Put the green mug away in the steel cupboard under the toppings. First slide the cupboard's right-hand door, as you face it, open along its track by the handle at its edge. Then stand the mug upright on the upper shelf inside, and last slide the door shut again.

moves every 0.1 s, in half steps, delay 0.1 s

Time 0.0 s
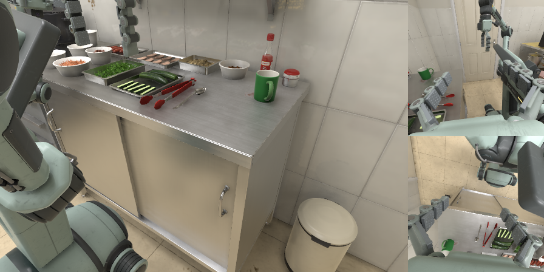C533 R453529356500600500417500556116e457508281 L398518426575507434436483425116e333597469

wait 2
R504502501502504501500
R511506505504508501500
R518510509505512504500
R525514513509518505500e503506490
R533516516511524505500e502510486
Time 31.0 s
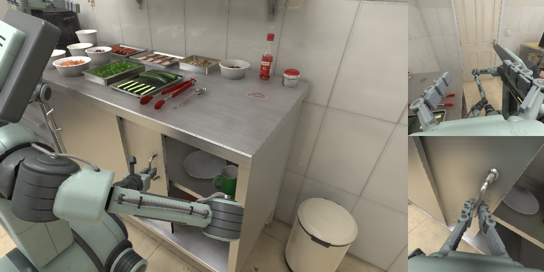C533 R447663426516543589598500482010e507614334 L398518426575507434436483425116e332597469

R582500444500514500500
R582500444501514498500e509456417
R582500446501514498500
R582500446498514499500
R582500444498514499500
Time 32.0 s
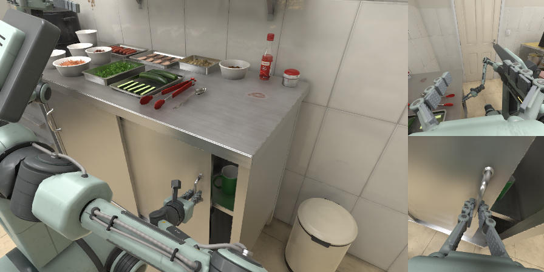C533 R492663396536543583591501460010e507590287 L398518426575507434436483425116e332597469

R561500459501510498500
R552500465
R544500469
R536500475498502499500
R528500481
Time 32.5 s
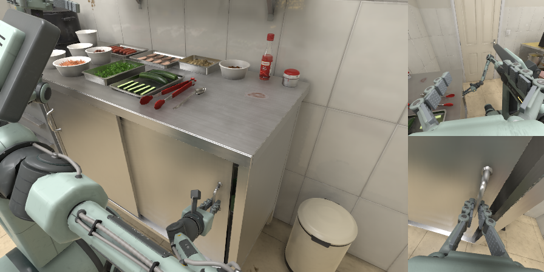C533 R506663386540542581589500455010e501582276 L398518426575507434436483425116e332597469

R520500487
R515500490
R508500494
R505500495
R505500497
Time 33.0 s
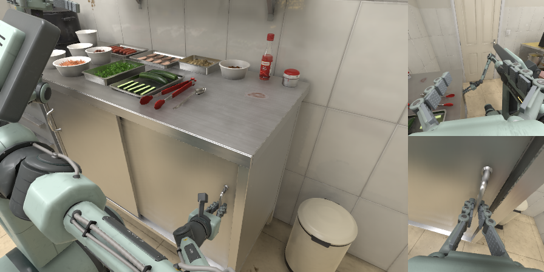C533 R511663383541543581589500455010e499579273 L398518426575507434436483425116e332597469

R505500497
R505500497
R507500496
R508500494
R510500494501502498535
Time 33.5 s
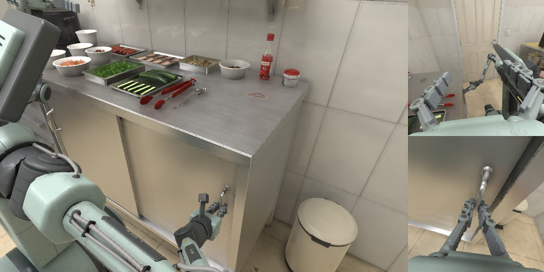C533 R511663383540543581589500455010e499579272 L398518426575507434436483425116e332597469

hold
hold
hold
hold
hold
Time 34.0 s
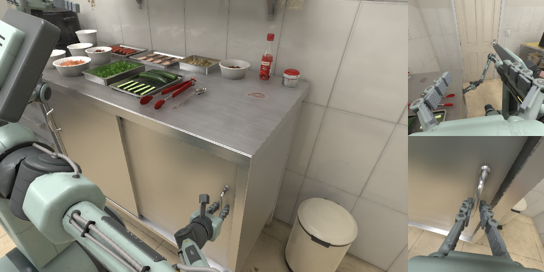C533 R512663382541542581589500454023e499579272 L398518426575507434436483425116e332597469

hold
hold
R499498498
R490490485
R480482467e476478466
